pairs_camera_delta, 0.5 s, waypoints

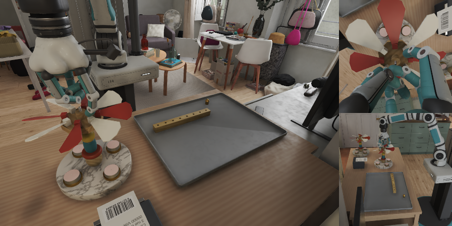R -211 -17 403, -3 83 56, -71 37 -60, 25, tips 0 29 98, 37 -12 146, 5 -15 115, -4 -17 113, -37 -12 147. Base. Camera 431, 3 -83 -56

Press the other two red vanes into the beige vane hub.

position x=-2 y=+10 z=+7 rotation rx=+0.0 ry=+0.1 rz=+0.1 grip=+6 thumb thumb_x=+0 thumb_y=-1 thumb_z=+2 index index_x=+0 index_y=-1 index_z=+1 middle middle_x=-17 middle_y=-2 middle_z=-20 ring ring_x=+17 ring_y=-1 ring_z=-18 little little_x=+0 little_y=+0 little_z=+0
